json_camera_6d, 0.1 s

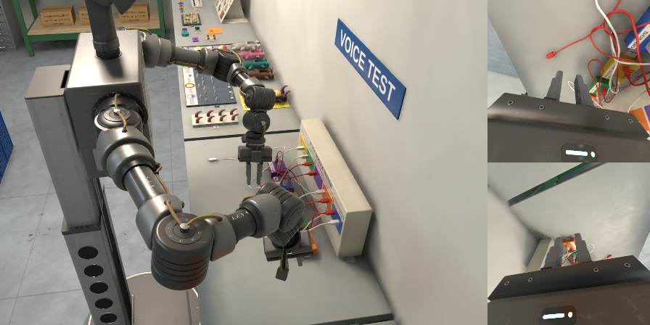R 125 252 1115, 20 58 79, -98 17 12, 24. L 35 64 1519, -4 97 24, 99 0 17, 24. Base. Camera 1086, 0 -80 -60
{"right": {"position": [0.125, 0.252, 1.115], "rotation": [0.064, 0.798, -0.599, -0.978, 0.171, 0.123], "gripper": 0.024}, "left": {"position": [0.035, 0.064, 1.519], "rotation": [-0.162, -0.238, 0.957, 0.986, -0.004, 0.166], "gripper": 0.024}, "base": [0.000, 0.000, 0.000]}

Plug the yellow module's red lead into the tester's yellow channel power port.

{"right": {"position": [0.124, 0.252, 1.115], "rotation": [0.064, 0.798, -0.599, -0.977, 0.171, 0.124], "gripper": 0.024}, "left": {"position": [0.001, 0.109, 1.511], "rotation": [0.212, -0.148, 0.966, 0.958, 0.228, -0.175], "gripper": 0.024}, "base": [0.000, 0.000, 0.000]}
